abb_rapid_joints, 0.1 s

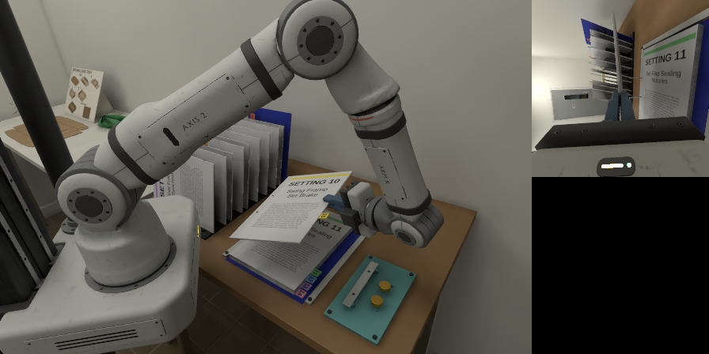R joints 7 54 103 53 88 99, 484 126 160, -44 85 -27, 27 -16 -95, 3. Torso joints 583. Base. Camera 280 -510 609, 8 87 -49, 99 -14 -8
MoveAbsJ [7.0,54.3,102.7,52.6,87.7,99.0], vmax, fine, tool0;
g_MoveTo 3.4;
Set_torso [583.5];
Set_base [0.0,0.0,0.0];

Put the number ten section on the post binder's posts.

MoveAbsJ [8.5,57.7,104.0,55.8,86.8,100.1], vmax, fine, tool0;
g_MoveTo 0.4;
Set_base [0.3,0.0,0.0];
